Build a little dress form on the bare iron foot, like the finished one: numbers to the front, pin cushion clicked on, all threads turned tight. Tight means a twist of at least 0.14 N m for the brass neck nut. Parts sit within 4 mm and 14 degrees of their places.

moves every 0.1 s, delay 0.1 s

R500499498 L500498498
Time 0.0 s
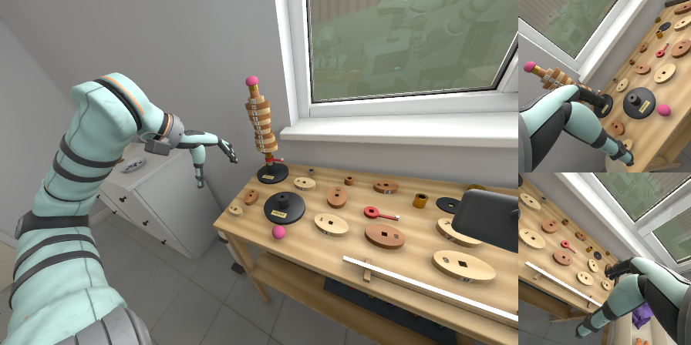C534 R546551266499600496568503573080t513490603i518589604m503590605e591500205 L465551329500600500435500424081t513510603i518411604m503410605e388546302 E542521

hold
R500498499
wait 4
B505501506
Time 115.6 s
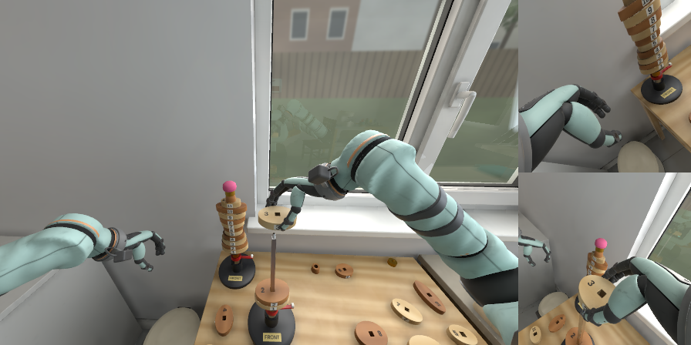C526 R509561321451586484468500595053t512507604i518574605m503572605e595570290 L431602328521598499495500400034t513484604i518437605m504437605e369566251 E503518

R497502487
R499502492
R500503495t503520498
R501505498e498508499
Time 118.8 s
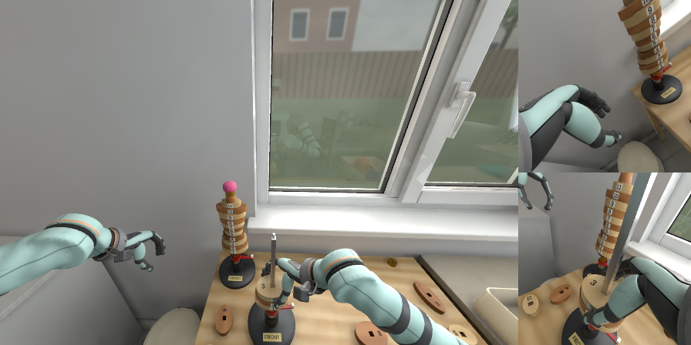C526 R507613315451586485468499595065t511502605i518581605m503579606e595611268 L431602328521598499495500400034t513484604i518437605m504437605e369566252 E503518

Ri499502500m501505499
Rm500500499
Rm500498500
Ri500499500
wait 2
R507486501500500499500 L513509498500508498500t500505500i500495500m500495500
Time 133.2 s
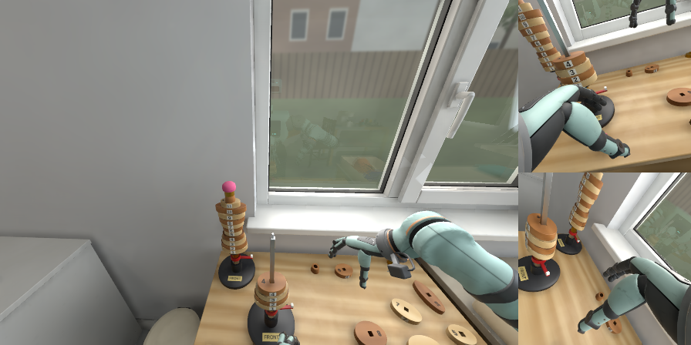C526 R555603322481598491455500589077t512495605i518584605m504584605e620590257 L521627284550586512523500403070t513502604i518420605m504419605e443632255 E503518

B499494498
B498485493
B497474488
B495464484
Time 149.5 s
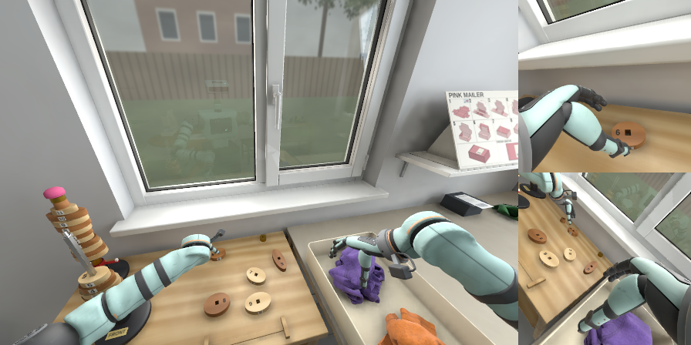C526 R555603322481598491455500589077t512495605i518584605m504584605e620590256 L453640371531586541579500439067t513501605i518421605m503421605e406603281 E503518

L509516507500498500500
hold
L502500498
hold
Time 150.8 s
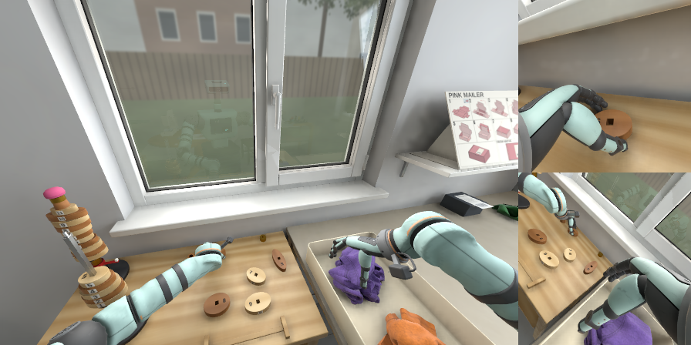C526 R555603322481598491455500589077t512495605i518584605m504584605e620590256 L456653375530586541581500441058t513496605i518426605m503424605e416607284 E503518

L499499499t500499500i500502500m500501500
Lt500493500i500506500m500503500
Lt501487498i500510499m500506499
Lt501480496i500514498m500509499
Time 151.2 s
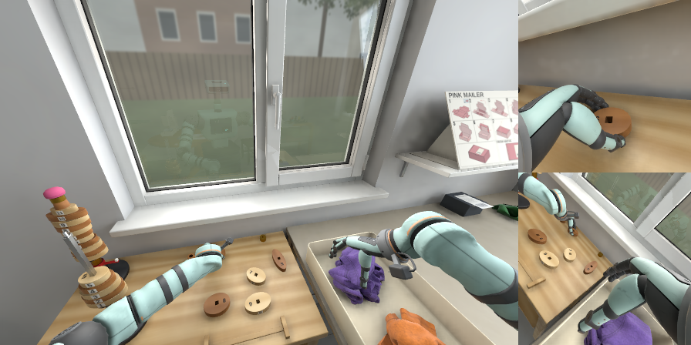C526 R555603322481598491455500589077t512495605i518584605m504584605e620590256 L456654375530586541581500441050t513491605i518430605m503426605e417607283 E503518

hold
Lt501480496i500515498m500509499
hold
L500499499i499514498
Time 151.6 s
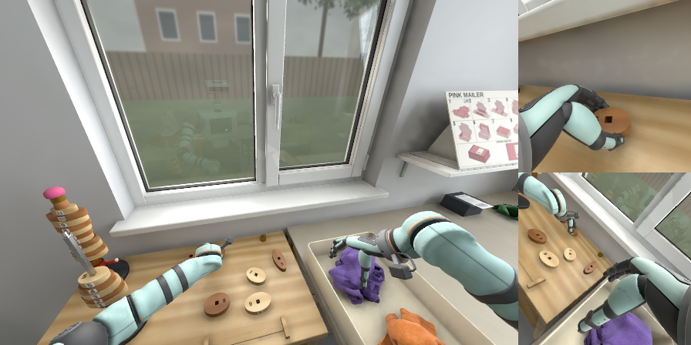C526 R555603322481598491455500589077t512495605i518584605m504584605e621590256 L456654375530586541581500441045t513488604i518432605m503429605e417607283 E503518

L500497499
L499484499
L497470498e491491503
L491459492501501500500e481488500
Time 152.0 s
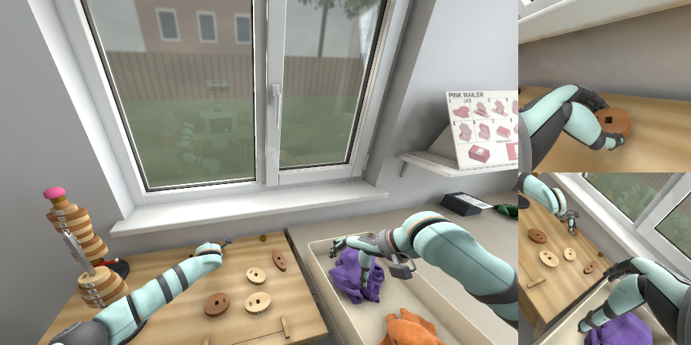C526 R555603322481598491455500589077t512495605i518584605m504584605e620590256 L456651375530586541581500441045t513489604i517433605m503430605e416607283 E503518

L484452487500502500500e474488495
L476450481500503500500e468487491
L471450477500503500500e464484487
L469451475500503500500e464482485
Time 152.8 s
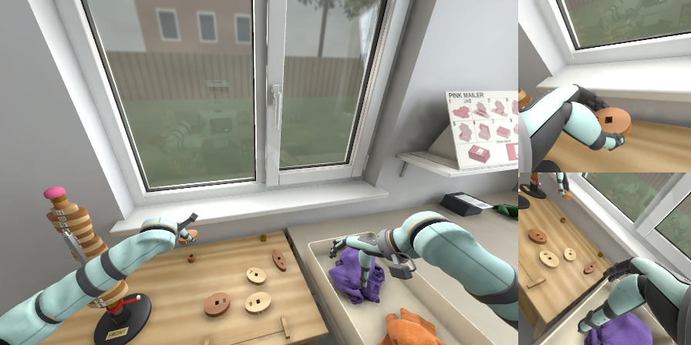C526 R555603322481598491455500589077t512495605i518584605m504584605e621590256 L437611359533586540576500435045t513489604i517433605m503430605e389592274 E503518

L470451473500504500500
L469452474499504500500
L469452474499503500500
L467453473500503499500
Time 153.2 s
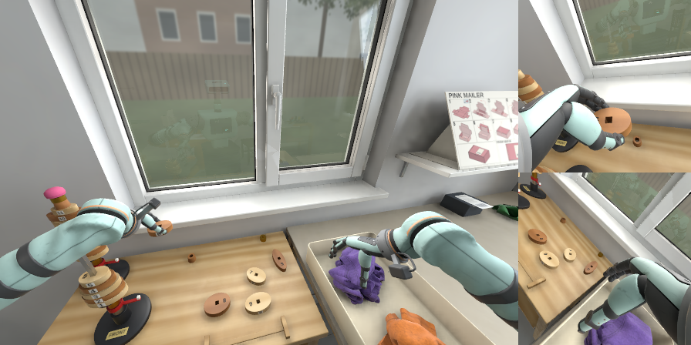C526 R555603322481598491455500589077t512495605i518584605m504584605e621590256 L424591347535586537572500431045t513489604i517433605m503430605e375577263 E503518

L465454473500503499500e482468462
L465456474500503500500e488478466
L465459476500503500500t500479496m501508499e492490472
L470466480499502500500e496497483
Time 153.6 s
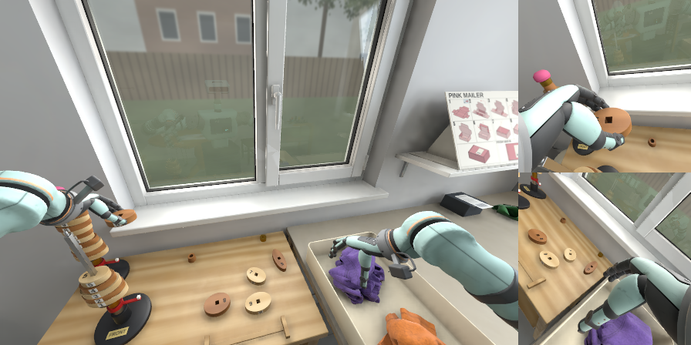C526 R555603322481598491455500589077t512495605i518584605m504584605e621590257 L409572336538585536569500427045t513489604i517433605m503430605e368563248 E503518

L478475485499501500500
L488485491
hold
hold
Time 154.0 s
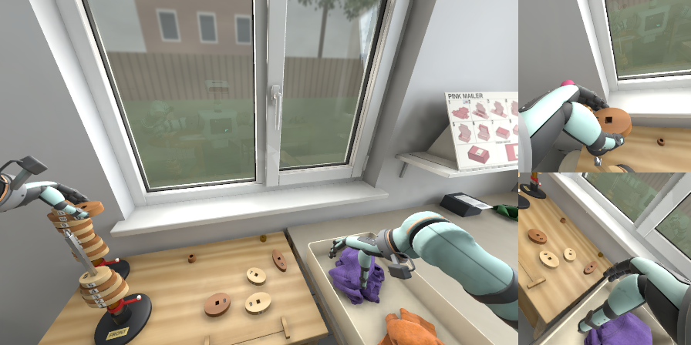C526 R555603322481598491455500589077t512495605i518584605m504584605e621590257 L399561330539586534567499426045t513489604i517433605m504430605e366564242 E503518

L500498499
L500498497
L498499490500500501500
L497500482499500502500
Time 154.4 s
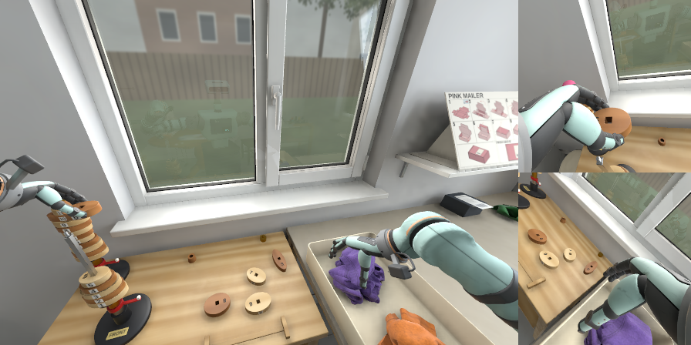C526 R555603322481598491455500589077t512495605i518584605m504584605e621590257 L399561329538586534567500426045t512489604i517433605m504430605e366563242 E503518

L496500478498500501500
L496501478498499501500
L498501483
L499502489499500501500
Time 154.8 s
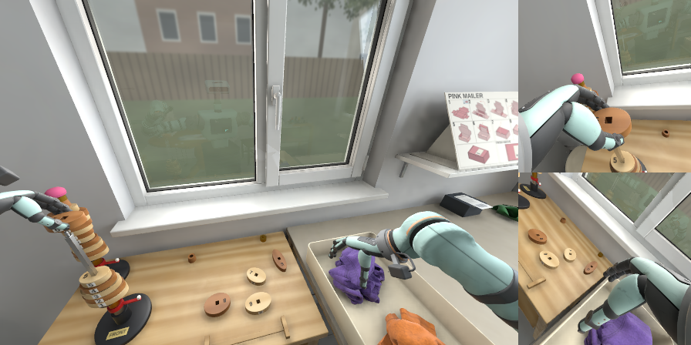C526 R555603322481598491455500589077t512495605i518584605m504584605e621590257 L397562321536587533568500427045t512489604i518433605m504430605e366567237 E503518

L500503495
L501505498
L500507499
L500508499
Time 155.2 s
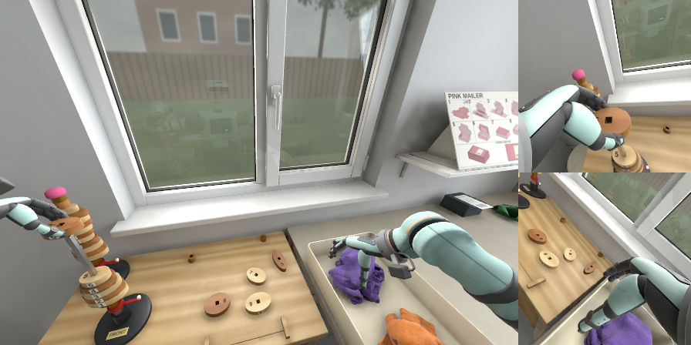C526 R555603322481598491455500589077t512495605i518584605m504584605e621590257 L397565319536588532568500426045t512489604i518433605m504430605e366570235 E503518

L501509499
L501510498
L500506498
L500501499
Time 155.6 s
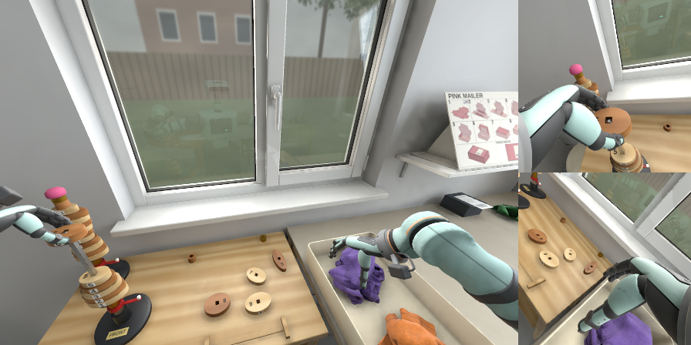C526 R555603322481598491455500589077t512495605i518584605m504584605e621590257 L397569319536588532568500426045t512489604i518433605m504430605e366573234 E503518

hold
hold
L501513499e503515501
L501528500e506529499
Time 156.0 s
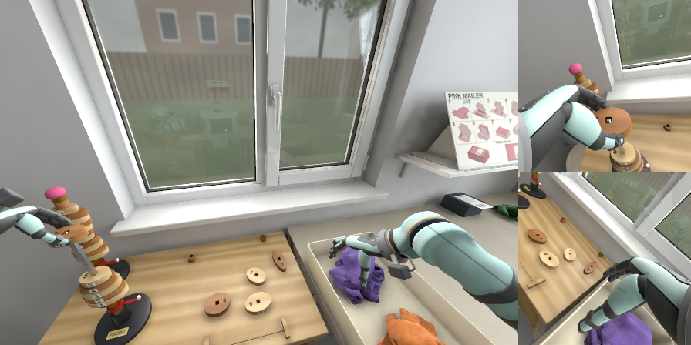C526 R555603322481598491455500589077t512495605i518584605m504584605e621590257 L397570319536588532568500426045t512489604i518433605m504430605e366574234 E503518

L501537500e508534494
L501540500e511536493
L501540500e513537492
L501538500t502479496e515535492
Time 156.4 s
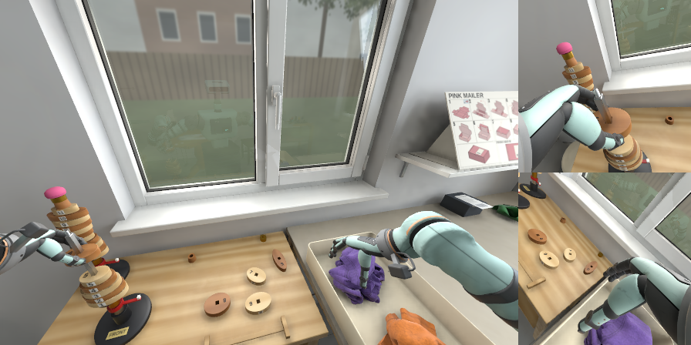C526 R555603322482598491455500589077t512495605i518584605m504584605e621590257 L397587319536588532568499426045t512489604i518433605m504430605e370588232 E503518

L501530500
L501520499t502484498i500510499m500506499
L501509499t500495500i500503500m500502500
Lt499500500i500499500m500499500
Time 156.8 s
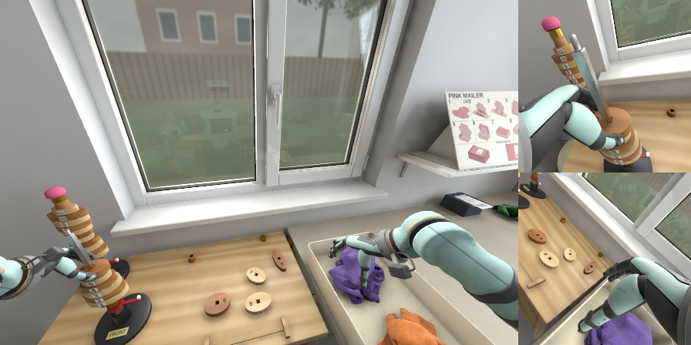C526 R555603322481598491455500589077t512495605i518584605m504584605e621590257 L397599320536588532568499426045t513489604i518433605m504430605e375600229 E503518

Lt499501500i500499500m500498500
Lt500501500i500498500m500498500
L500499499t500502500i500498500m500498500
Lt500507500i500494500m500495500
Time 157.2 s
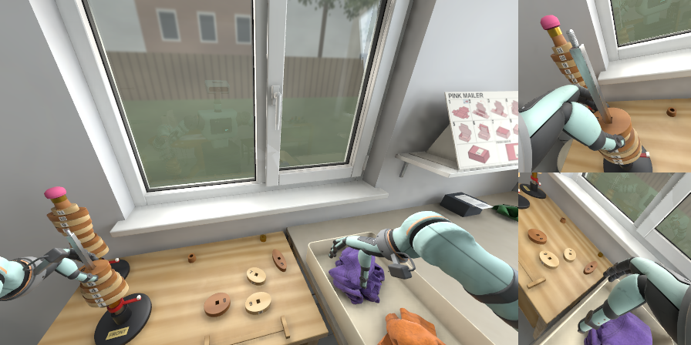C526 R555603322481598491455500589077t512495605i518584605m504584605e621590257 L398600320536588532568500426049t513491605i518431605m504428605e375601228 E503518

Lt500511500i500490500m500490500
Lt500509500m500493500
Lt500505500m500497500
Lt500501500
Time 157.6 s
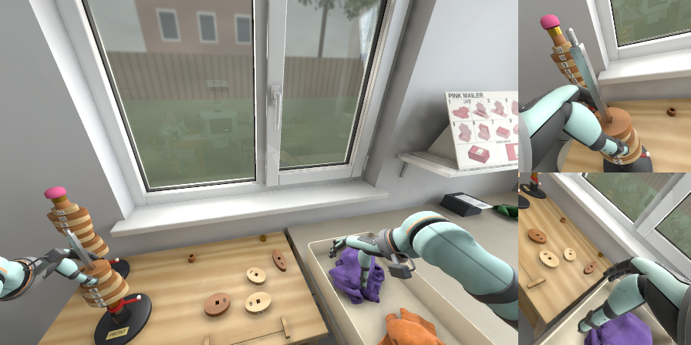C526 R555603322481598491455500589077t512495605i518584605m504584605e621590257 L397600320536588532568499426069t512501605i518421605m503419605e375601228 E503518

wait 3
L496485495t500502500i500498500m500499500
L493470492
L496457496
L502450505500501500500m500499500e484458519
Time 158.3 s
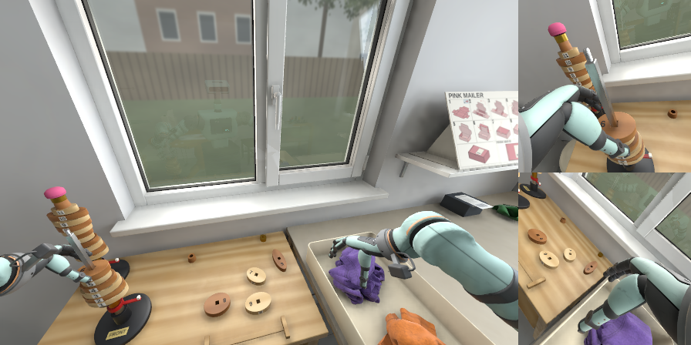C526 R555603322481598491455500589077t512495605i518584605m504584605e621590257 L396592318536588532568499426072t512503605i518419605m503419605e371591229 E503518

L517457520500504499500e489458532
L532470533500508499500e495461541
L542485539501510500500e501471543
L547498538501511500500e508486544
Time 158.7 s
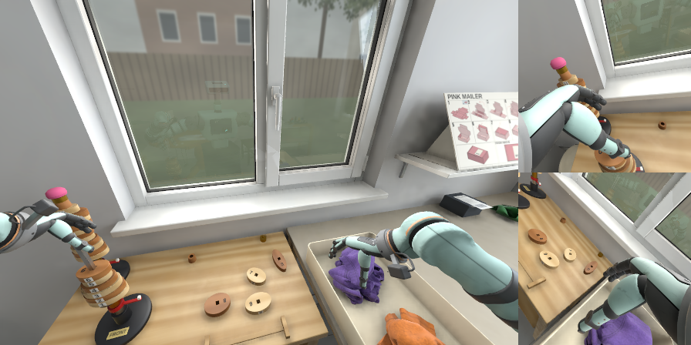C526 R555603322482598491455500589077t512495605i518584605m504584605e621591257 L403577327538588529563499422072t512503605i518418605m503419605e368578241 E503518

L550509531501512499500e515505544
L552518522502512499500e519520538
L552528509502513499500e519530527
L550535497501514499500e518535515
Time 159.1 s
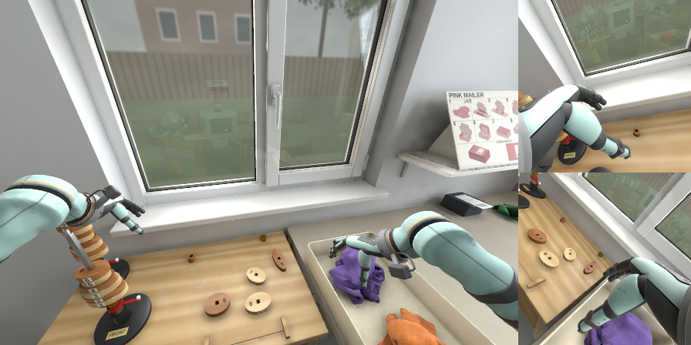C526 R555603322482598491455500589077t512495605i518584605m504584605e621590256 L424580340543587523549499413072t512503605i518418605m503418605e373576259 E503518

L546539488501515499500e516538505
L543540483501515499500
L541543481501514499500
L539543483500513499500
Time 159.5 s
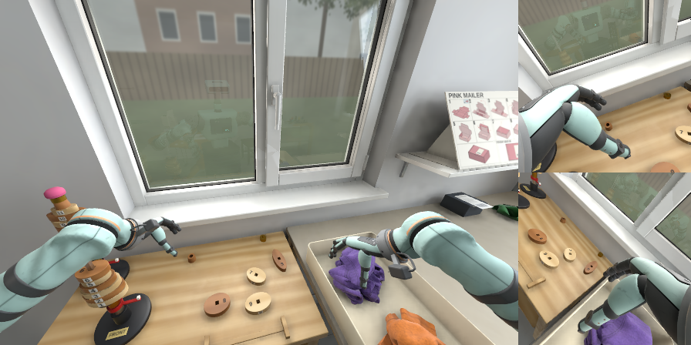C526 R555603322481598491455500589077t512495605i518584605m504584605e621590257 L444597336547587514529500404072t512503605i518418605m503418605e380591262 E503518

L539544488500513499500
L541544495500513499500
L542542503500511499500
L542540511500510499500
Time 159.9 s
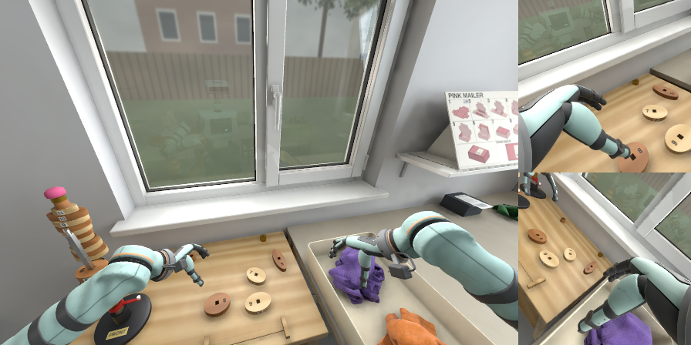C526 R555603322482598491455500589077t512495605i518584605m504584605e621590257 L462617331550586505510500400072t512503605i518418605m503418605e389606260 E503518

L542538519500509499500
L542536525501506500500
L541533529501503500500
L538529530
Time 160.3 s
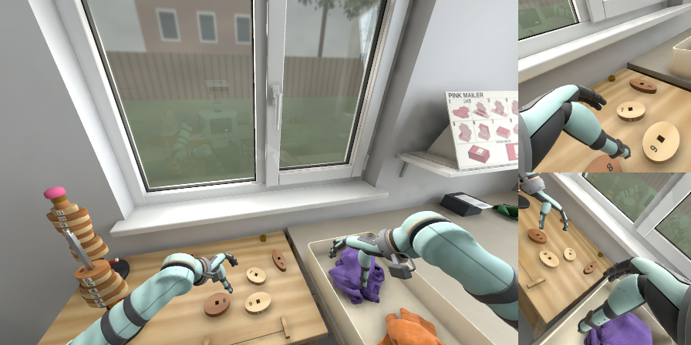C526 R555603322482598491455500589077t512495605i518584605m504584605e621590257 L481635339551586498497500400072t512503605i518418605m503418605e405616267 E503518

L530523526
L521516521
L510506512
L502500504
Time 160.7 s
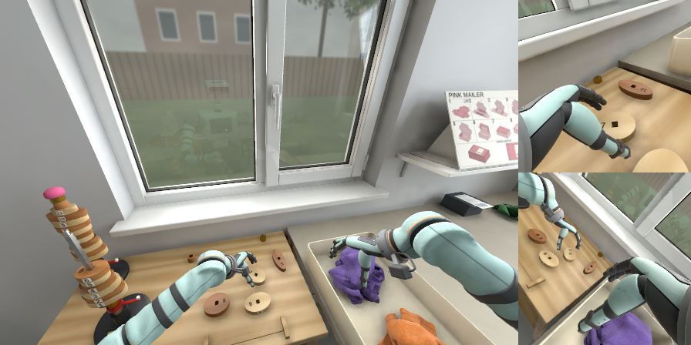C526 R555603322481598491455500589077t512495605i518584605m504584605e620590256 L495646350551586497495500400072t512503605i518418605m503418605e419618274 E503518

hold
hold
hold
hold
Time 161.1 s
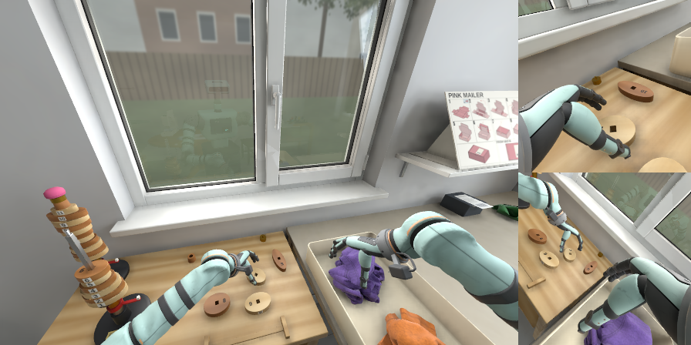C526 R555603322481598491455500589077t512495605i518584605m504584605e620590256 L496647351551586498496500400072t512503605i518418605m503418605e421618275 E503518

L498498500
hold
hold
hold
L500504499t500499500i500502500m500501500
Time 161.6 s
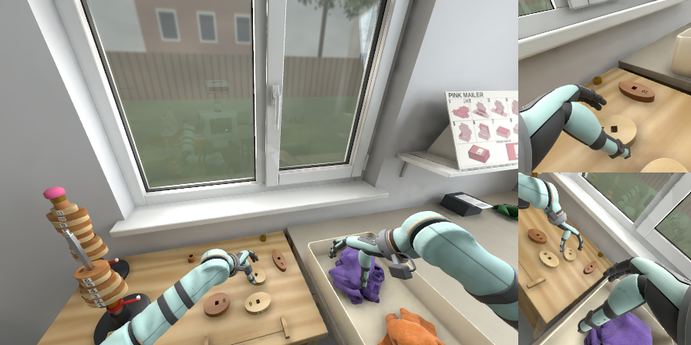C526 R555603322481598491455500589077t512495605i518584605m504584605e620590256 L495647351551586498496500400072t512503605i518418605m503418605e421617275 E503518

L501509499500501500500t500494501i500505501m500502500
L501511499t500497500i500503500m500503500
L500511499t500495500i500504500
L499509499t500501499i500500499m500502500
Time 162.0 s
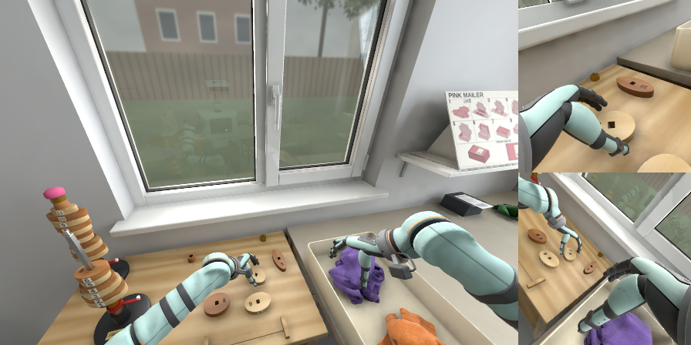C526 R555603322481598491455500589077t512495605i518584605m504584605e620590256 L496651351551586497495500400065t512500605i518422606m503421605e421618274 E503518

L499505499t500499500m500501500
Lt500493500i500505500m500504500
Lt500499500i500502500m500502500
Lt500497500i500505501
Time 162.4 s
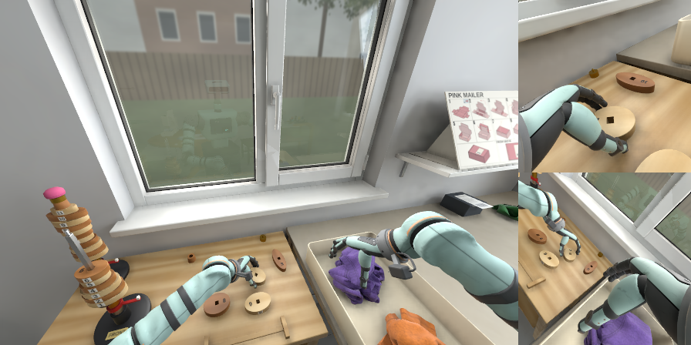C526 R555603322481598491455500589077t512495605i518584605m504584605e620590256 L496654351551586497495500400059t513496605i518425605m503423605e422619274 E503518

L500499499t501490500i500508500m500504500
Lt500497500i500505500m500505500
Lt500501500i500500499m500505500
Lt500503500i500499500m500502500
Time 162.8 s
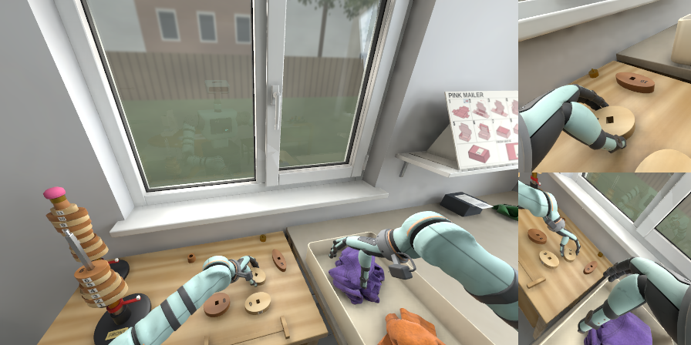C526 R555603322481598491455500589077t512495605i518584605m504584605e620590256 L496654351551586497495500400053t513493605i518429605m504427605e422619274 E503518

Lt500493500i500505500
Lt501484499i500511500m500504500
Lt501478497i499514499m500506499
Lm500507499
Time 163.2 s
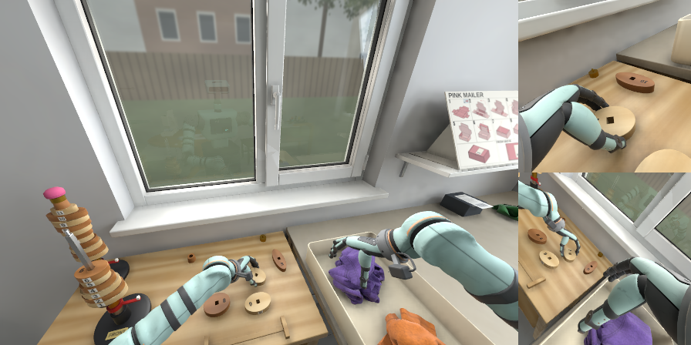C526 R555603322481598491455500589077t512495605i518584605m504584605e620590256 L496654351551586497495500400050t513492605i518431605m504428605e422619274 E503518

Lt501479497i499515498m500509499
Lt501480497
hold
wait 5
L499484499
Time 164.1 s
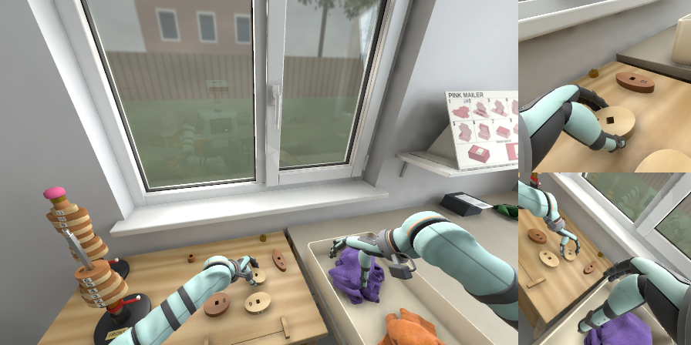C526 R555603322481598491455500589077t512495605i518584605m504584605e620590256 L496654351551586498495500400049t513492605i518431605m503429605e422619274 E503518

L495470498
L481461497500498500500
L467458495500496499500
L456460493500494499500
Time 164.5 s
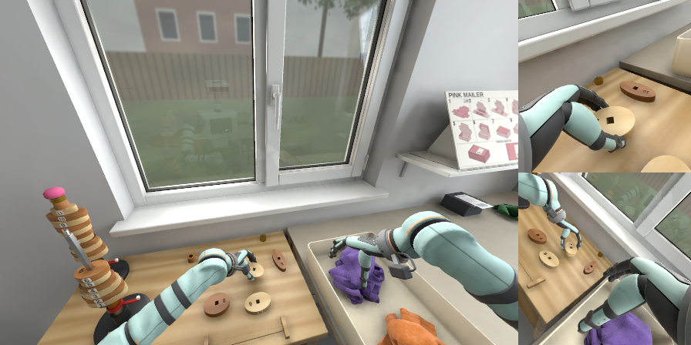C526 R555603322481598491455500589077t512495605i518584605m504584605e620590256 L492643351551586498496500400049t513492605i518431605m503429605e418617274 E503518

L450462492500493500500
L448463492500491500500
L448464492499490500500
L450462492499490500500
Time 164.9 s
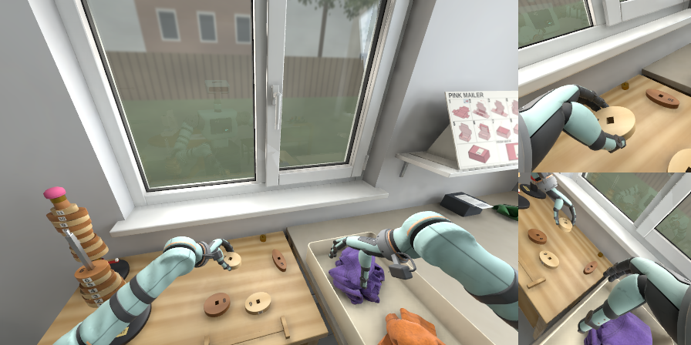C526 R555603322481598491455500589077t512495605i518584605m504584605e621590256 L472627348552586504508501400049t513492605i518431605m503429605e403612270 E503518

L451459492500489500500
L453457491500489500500
L455456490500489500500
L456455489500489500500
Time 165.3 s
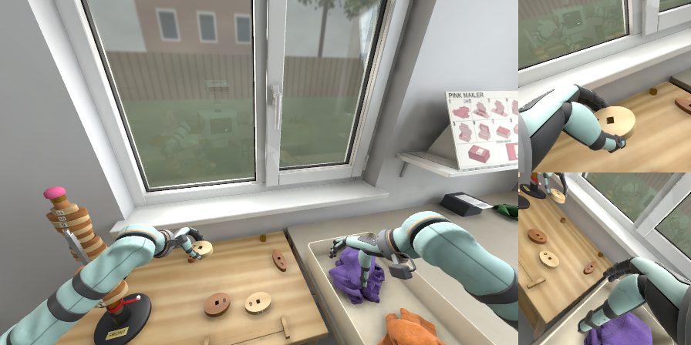C526 R555603322481598491455500589077t512495605i518584605m504584605e621590256 L451610345550585512524500403049t513492605i518431605m503429605e388602265 E503518

L457454489500489500500e475468489
L457454488499489500500e477466487
L457454486499489500500e478464484
L458454485500490501500e480464481
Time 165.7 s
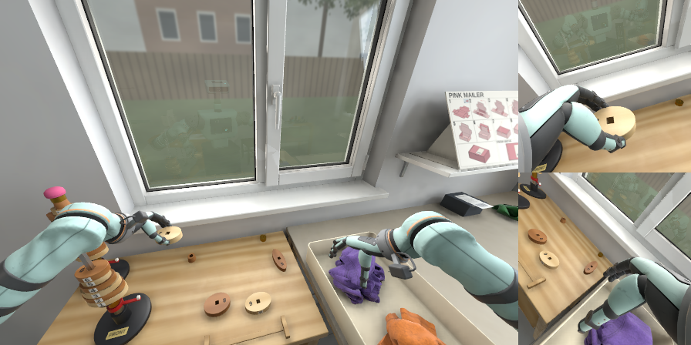C526 R555603322481598491455500589077t512495605i518584605m504584605e621590256 L432591341548585520539500408049t513492605i518431605m503429605e377588259 E503518

L458455483500491500500e483466479
L457456482500491500500e487470479
L459458483500492500500e490476481
L466465485
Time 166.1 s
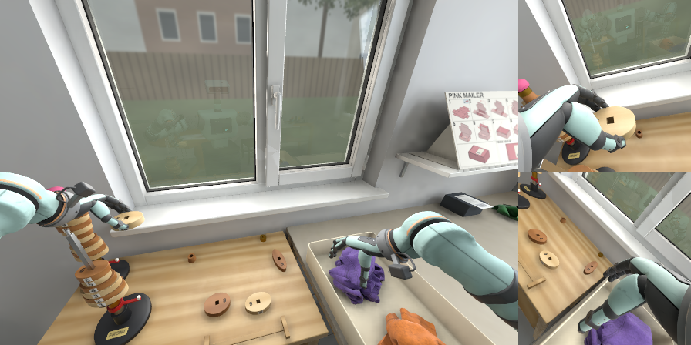C526 R555603322481598491455500589077t512495605i518584605m504584605e621590257 L413572334544586527552500414049t513492605i518431605m503429605e369573250 E503518

L475474489500498500500
L486485494t500479497i500514498m501507499
hold
hold
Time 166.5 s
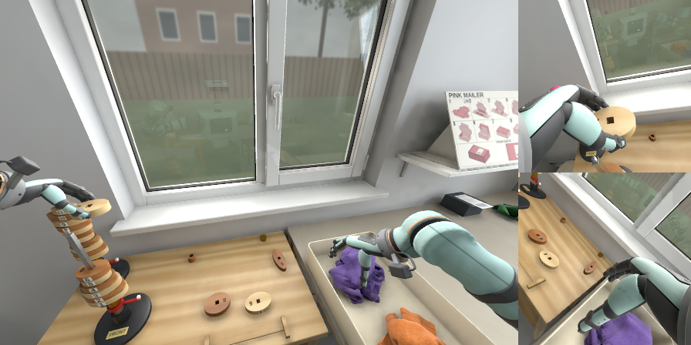C526 R555603322481598491455500589077t512495605i518584605m504584605e621590257 L402561330543585529555500417049t513492605i518431605m503429605e367568245 E503518

hold
hold
L501498498
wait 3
L498498493
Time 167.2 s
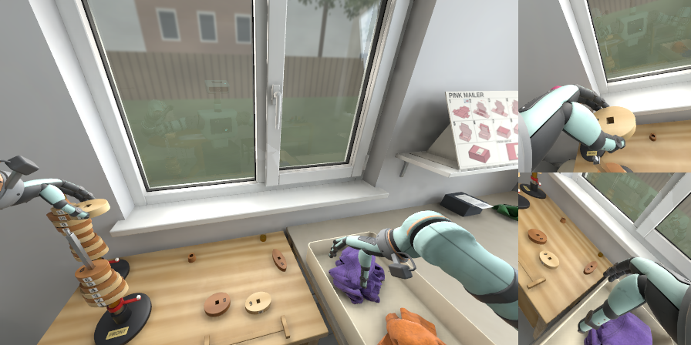C526 R555603322481598491455500589077t512495605i518584605m504584605e621590257 L402561330543586529556500417049t512492605i518432605m504429606e367568245 E503518

L494499487499500501500
L492500482
L491500481499499500500
L492501483
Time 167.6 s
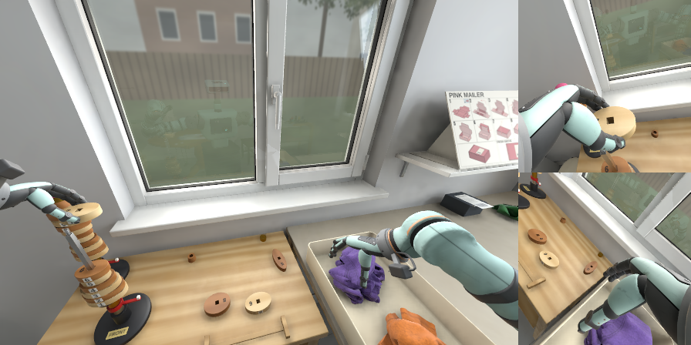C526 R555603322481598491455500589077t512495605i518584605m504584605e621590257 L400561325542586528556500417049t512492605i518432605m504429606e367570242 E503518

L494501486
L496501491t502479497m500507498
L498501495
L500502497
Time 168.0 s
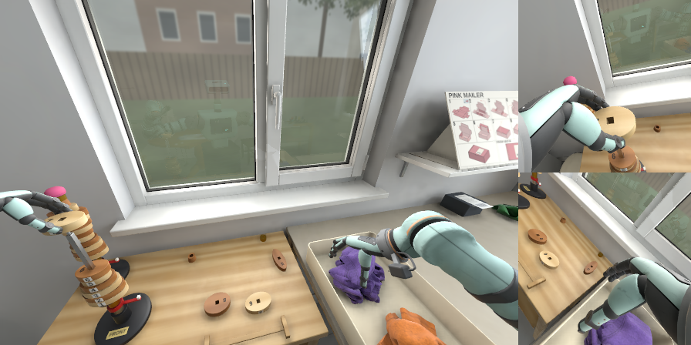C526 R555603322481598491455500589077t512495605i518584605m504584605e621590257 L397562320542586528556499417049t512492605i518432605m504429605e366574238 E503518

L501504498
L501507498
L500508499e502510500
L500510499e503512501
